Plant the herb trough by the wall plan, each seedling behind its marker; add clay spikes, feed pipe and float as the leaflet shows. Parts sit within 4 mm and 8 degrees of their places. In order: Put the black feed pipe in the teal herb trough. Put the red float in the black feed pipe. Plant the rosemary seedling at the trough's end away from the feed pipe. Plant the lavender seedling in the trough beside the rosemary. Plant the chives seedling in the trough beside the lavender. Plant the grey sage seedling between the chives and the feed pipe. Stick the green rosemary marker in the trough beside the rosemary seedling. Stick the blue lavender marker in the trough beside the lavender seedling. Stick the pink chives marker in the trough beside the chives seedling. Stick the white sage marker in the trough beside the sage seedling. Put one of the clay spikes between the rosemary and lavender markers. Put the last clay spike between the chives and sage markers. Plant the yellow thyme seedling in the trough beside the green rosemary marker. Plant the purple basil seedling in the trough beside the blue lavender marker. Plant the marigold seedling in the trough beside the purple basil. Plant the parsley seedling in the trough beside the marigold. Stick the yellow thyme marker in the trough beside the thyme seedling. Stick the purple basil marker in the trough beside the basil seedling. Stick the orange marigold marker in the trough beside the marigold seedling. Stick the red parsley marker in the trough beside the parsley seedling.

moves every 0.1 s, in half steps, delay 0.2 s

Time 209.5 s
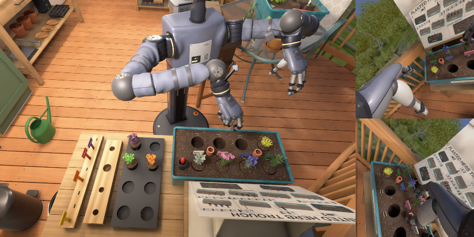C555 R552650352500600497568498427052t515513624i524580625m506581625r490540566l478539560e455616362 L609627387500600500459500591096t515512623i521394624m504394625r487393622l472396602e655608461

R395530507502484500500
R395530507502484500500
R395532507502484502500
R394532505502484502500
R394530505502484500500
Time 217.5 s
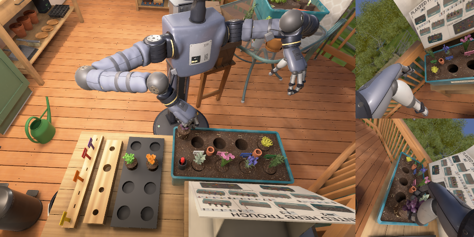C555 R516655353500600500594500465033t515522624i524568625m506573625r490543556l478542550e419627382 L609627386500600500459500591096t515512623i521394624m504394625r487393622l472396602e655608461

R608498493
R608498493e595486453
R608498493e597482461
R607496493e602486468
R607498493e601488476
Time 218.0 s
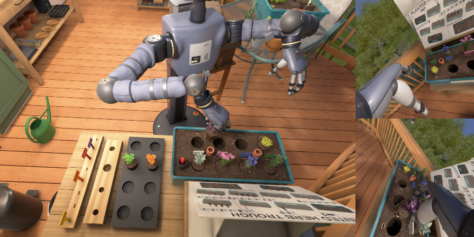C555 R546655351500600500594500465033t515522624i524568625m506573625r490543556l478542550e445624365 L609627386500600500459500591096t515512623i521394624m504394625r487393622l472396602e655608461

R603504492
R594510493
R576518494
R552528494
R527532496
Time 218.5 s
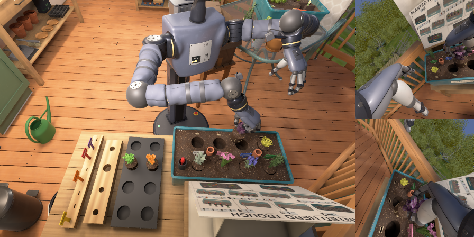C555 R575656350500600501594500465033t515522624i524568625m506573625r490543556l478542550e473621358 L609627386500600500459500591096t515512623i521394624m504394625r487393622l472396602e655608461

R509526497
R500516498
hold
hold
hold
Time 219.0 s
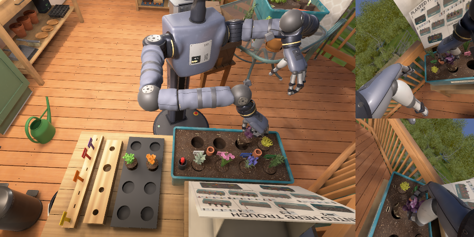C555 R582663349500600500594500465033t515522624i524568625m506573625r490543556l478542550e480625358 L609627386500600500459500591096t515512623i521394624m504394625r487393622l472396602e655608461

hold
Rt500518496
hold
hold
hold
hold
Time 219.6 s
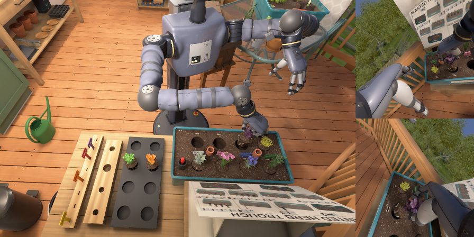C555 R582663349500600500594500465033t515522624i524568625m506572625r490543556l478542550e480625358 L609627386500600500459500591096t515512623i521394624m504394625r487393622l472396602e655608461

hold
R498500502
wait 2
R500498500
R500500500
R502504500500500502500
R504512503497500504500
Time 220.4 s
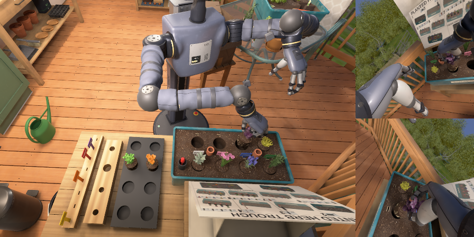C555 R582663349500600500594500465033t514522624i524567625m506572625r490543556l478542550e479625358 L609627387500600500459500591096t515512623i521394624m504394625r487393622l472396602e655608461

R504520503
R504526503498500502500
R502536500498500502500
R500546500e498512500
R498548500e496516499
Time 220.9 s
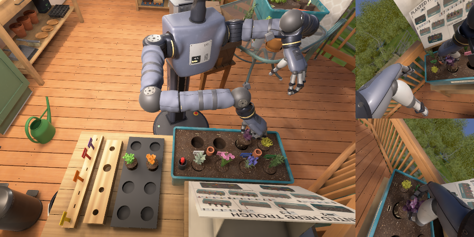C555 R583668349498600498594501465033t514522624i524567625m506572625r490543556l478542550e481626358 L609627387500600500459500591096t515512623i521394624m504394625r487393622l472396602e655608461

R498544500
R500534500
R500520500
R500508500
hold
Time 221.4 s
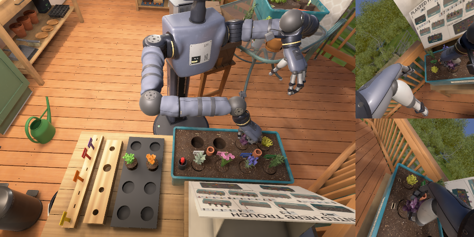C555 R583679349498600498594501465033t514522624i524567625m506572625r490543556l478542550e480631358 L609627386500600500459500591096t515512623i521394624m504394625r487393622l472396602e654608461

Rt502519496i499492498m500489496
hold
R502502500t502514497i499494498m500492497
Rt500505499i500498499m500497499
Rt500499500i500501500m500501500
Rt500498500i500503500m500503500
Rt500497500i500504500m500504500
Rt500497500i500505500m500504500
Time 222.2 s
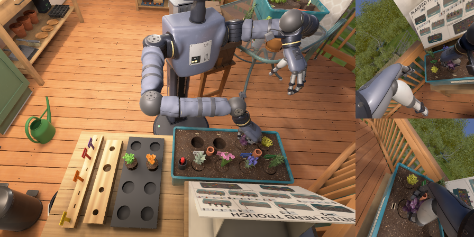C555 R583680349498600498594501465034t514521624i524567625m506572625r490543556l478542550e481632358 L609627387500600500459500591096t515512623i521394624m504394625r487393622l472396602e654608461

Rt500494500i500509501m500505501r500500503l500499504
R498500500t501496500r500499503l500499503
Ri500506500m500502500r500498507l501498506
Rr500499503l501499503
R500496500r500500502
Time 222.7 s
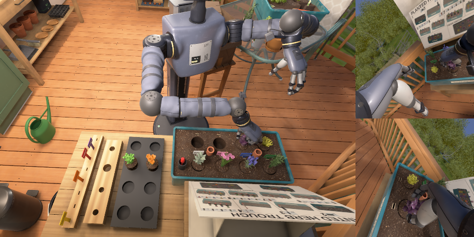C555 R583680349498600498594501465047t514515624i524576625m506579625r490542557l478541552e481632358 L609627387500600500459500591096t515512623i521394624m504394625r487393622l472396602e654608461

R500486500r500500502l500500502
R500474500
R500456502r500500502
R498440502r500500502l501500502
R494436501r500500502
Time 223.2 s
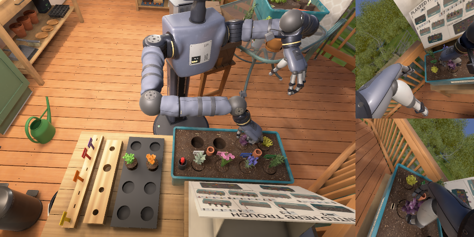C555 R583677349498600498594501465051t515514624i524580625m506580625r490541563l478539557e480631358 L609627387500600500459500591096t515512623i521394624m504394625r487393622l472396602e654608461

R486442502e486464502
R460460508r500499501e465476500
R433480511e437490502
R411502512
R396514514
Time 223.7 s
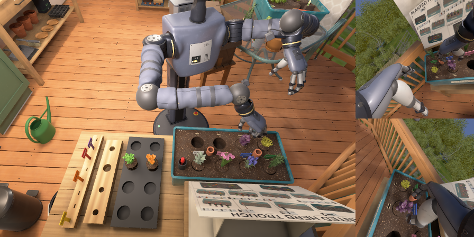C555 R579662350498600498594501465051t515514624i524580625m506580625r490541566l479539559e477623358 L610627387500600500459500591096t515512623i521394624m504394625r487393622l472396602e655608461

R393520511502500500500
R392522507
R392524503502498500500
R393524499e397512546
R392522491502500500500e400508555
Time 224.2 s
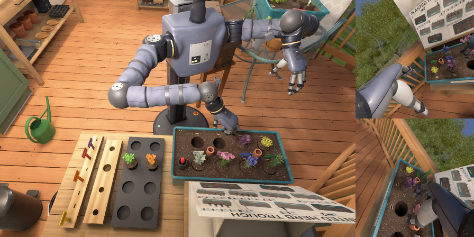C555 R552666353499600498594500465051t515514624i524580625m506580625r490540566l479539559e450627363 L609627386500600500459500591096t515512623i521394624m504394625r487393622l472396602e655608461

R391522484e405508562
R394522481502500500500
R394522477
R395522471502500500500
R399522463
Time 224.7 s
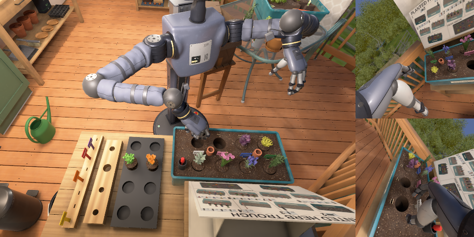C555 R522672350499600499594500465051t515514624i524580625m506580625r490540566l479539559e423630378 L609627387500600500459500591096t515512623i521394624m504394625r487393622l472396602e655608461

R401522460502500500500
R402522456
R410520455
R422518457500500500500
R437514463
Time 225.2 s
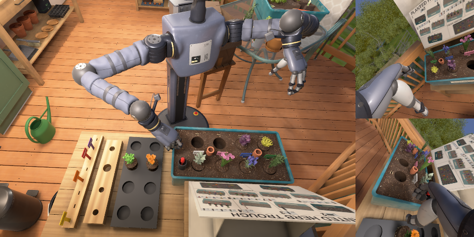C555 R494678340500600500594500465051t515514624i524580625m506580625r490540566l479539559e408631394 L609627387500600500459500591096t515512623i521394624m504394625r487393622l472396602e655608461

R450510472
R467508480
R480508489
hold
hold
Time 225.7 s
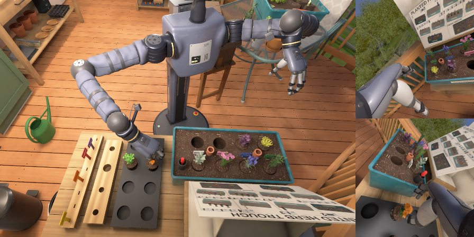C555 R478682331500600500594500465051t515514624i524580625m506580625r490540566l479539559e406631399 L609627387500600500459500591096t515512623i521394624m504394625r487393622l472396602e655608461

hold
R500500500
R500500500
hold
R502500500
hold
Rt500498500i500501500m500502500
R500510500
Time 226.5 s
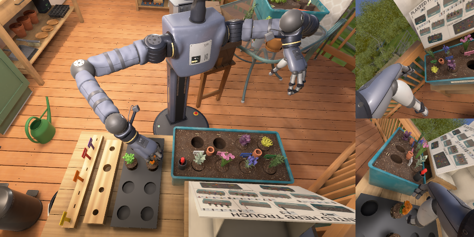C555 R477682330500600500594500465051t515514624i524580625m506580625r490540566l479539559e406631399 L609627387500600500459500591096t515512623i521394624m504394625r487393622l472396602e655608461

R498526502
R498546502
R498560500
R500560500500500498500
R500552500
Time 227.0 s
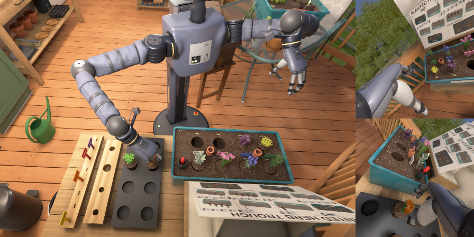C555 R477688330500600500594500465054t515512624i524581625m506581625r490540566l479539559e406632398 L609627387500600500459500591096t515512623i521394624m504394625r487393622l472396602e655608461

R500538500
R500524500
R500510500
hold
hold
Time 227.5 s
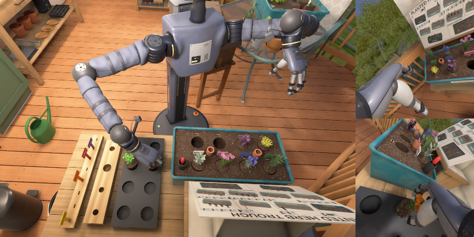C555 R477700330501600500594500465054t515512624i524581625m506581625r490540566l479539559e407634397 L609627386500600500459500591096t515512623i521394624m504394625r487393622l472396602e655608461

Rt500506500i500495500m500495500
hold
Ri500495500m500495500
Rt500504500i500495500m500495500
Rt500504500i500495500m500495500
Ri500496500m500495500
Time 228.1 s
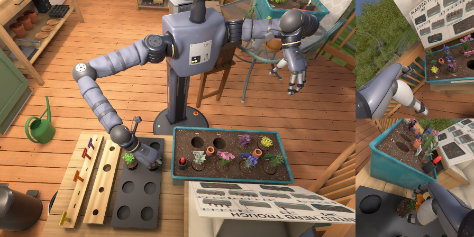C555 R477701330501600500594500465044t515517624i524576625m506577625r490540566l479539559e407634397 L609627387500600500459500591096t515512623i521394624m504394625r487393622l472396602e655608461

Rt500504500i500496500m500495500
Rt500504500i500496500m500495500
Rt500504500i500496500m500495500
Rt500499500i500501500m500495500
Rt500504500i500498500m500499500
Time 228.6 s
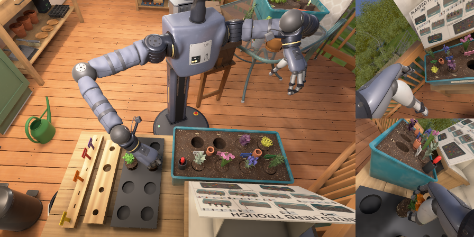C555 R477701330501600500594500465033t515522624i524570625m506570625r490540566l479539559e407634397 L609627387500600500459500591096t515512623i521394624m504394625r487393622l472396602e655608461

Rt501512498i499495499m500497499r500500498l500500498
Rt502520495i499491498m499494497r500500497
Rt502520494i499490497m499491496l501500497
Rt502519495i499487497m500490497r500500497
Rt501511498i499489498m500494499r500500497l501501498
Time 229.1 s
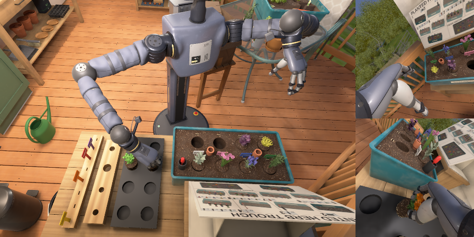C555 R477701330501600500594500465026t515526624i524569625m506566625r490540564l479539558e407634397 L609627386500600500459500591096t515512623i521394624m504394625r487393622l472396602e655608461

Rl500500498
Rt501513497i499491498r500500497l500500498
Rl500500498
R500494500
R500484500r500501498l500501498
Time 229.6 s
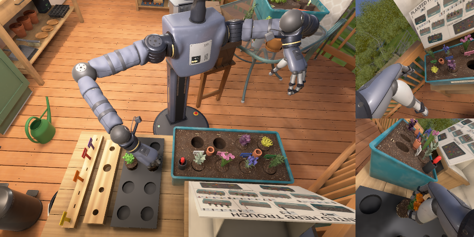C555 R477701330501600500594500465025t515526624i524568626m506564625r490540560l479540554e407634397 L609627387500600500459500591096t515512623i521394624m504394625r487393622l472396602e655608461

R500466500
R500450500
R502430502t502515496r500501499l500501499
R502414502500502500500t502517495i498490497r500501499l500501499
R504404503500506500500t502519495i498489497m500494498
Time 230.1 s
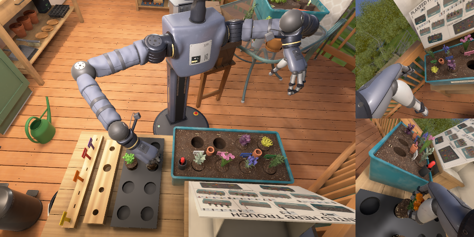C555 R477692330501600500594500465025t515526624i524568626m506564625r490541558l478541552e406633398 L609627386500600500459500591096t515512623i521394624m504394625r487393622l472396602e655608461

R509400508502506500500i498488497m500493497r500501499
R518410515502506500500
R529428523500506502500r499501499
R540452531500506502500
R552476539500506500500
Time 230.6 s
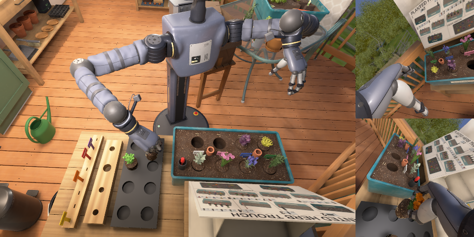C555 R480667333500600500592500461024t515527624i523568626m506564625r490542556l478542551e405631399 L609627387500600500459500591096t515512623i521394624m504394625r487393622l472396602e655608461

R567492547500506498500
R581496552500506498500e516492476 Le500500500
R591496551500506500500
R596494546500506500500
R599498538502508500500
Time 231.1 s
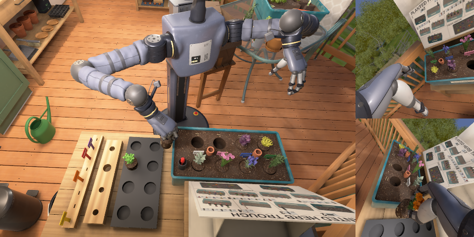C555 R497662345500600500589500455024t515527624i523568626m506563625r489542556l478542551e408630395 L609627387500600500459500591096t515512623i521394624m504394625r487393622l472396602e655608461

R601496529500508500500
R604494519500508498500
R606496511500508498500e587486429
R605496503500508500500e592484434
R604494497500508500500t503519494i499486496m500494498r500501500e599484441
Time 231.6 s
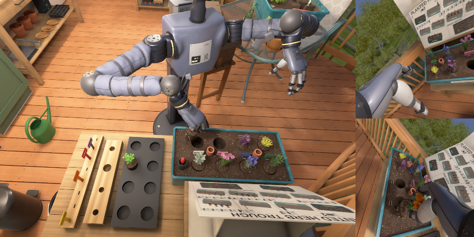C555 R525661353500600501586500449023t515527624i523568626m506563624r489542556l478542551e423628378 L609627386500600500459500591096t515512623i521394624m504394625r487393622l472396602e655608461

R599498490500506500500
R589502486498504498500
R569512487498504498500
R544524491
R523528496
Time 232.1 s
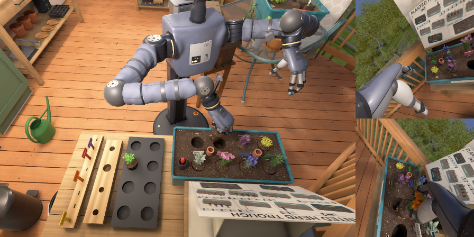C555 R550661351500600501583500444022t514528624i525567626m507562624r490543556l478542551e449625363 L609627386500600500459500591096t515512623i521394624m504394625r487393622l472396602e655608461

R509524497
R502516500500500500500
hold
hold
R500498500
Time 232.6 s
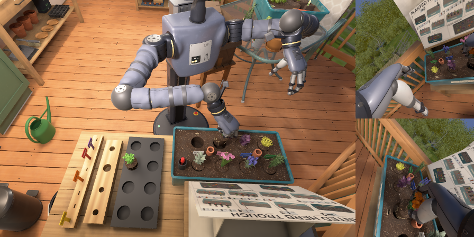C555 R556667350500600500582500443022t514528624i525567626m507562624r490543556l478542551e455628361 L609627386500600500459500591096t515512623i521394624m504394625r487393622l472396602e655608461

hold
hold
Rt504519494i497485495
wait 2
R498502500500500498500
R496506497503502496500
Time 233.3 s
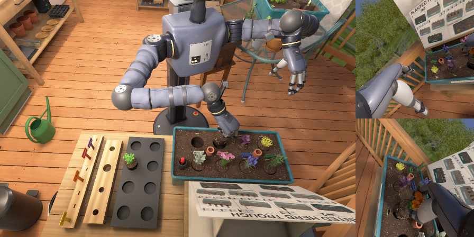C555 R556667350500600500582500443022t515527624i524567625m507561624r490543556l478542551e455628361 L609627387500600500459500591096t515512623i521394624m504394625r487393622l472396602e655608461

R497508495503502494500i498486496m499496499
R499506496503500492500
R498508498503500492500
R496512497503500494500
R498520500503500496500
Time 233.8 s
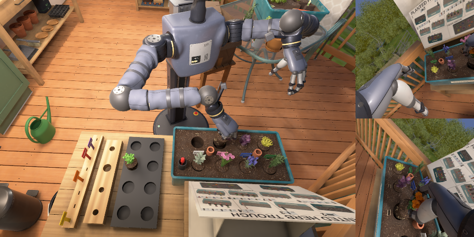C555 R556669349505600503582497443022t515528624i523567626m506562625r490543556l478542551e453630361 L609627386500600500459500591096t515512623i521394624m504394625r487393622l472396602e655608461

R500528500
R500540500
R500544500
R500542500e496512501
R500536500
